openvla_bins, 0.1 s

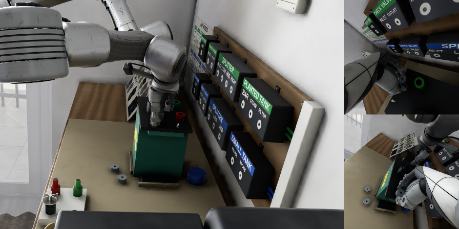R -45 15 944, -15 91 39, 12 -37 92, 19, tips 16 33 134, 26 68 135, 6 69 134, -11 43 68. L -7 -63 1127, -14 90 41, -45 31 -84, 20, tips 16 -33 133, 25 -69 134, 7 -68 135, -11 -43 68. Base. Camera 623, 14 -90 -40

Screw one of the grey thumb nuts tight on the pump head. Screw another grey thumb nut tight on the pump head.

128 128 128 125 154 140 11 128 128 128 128 128 128 128 127 128 128 128 128 128 127 128 123 153 140 11 128 127 128 128 129 128 129 129 128 128 128 127 128 128 128
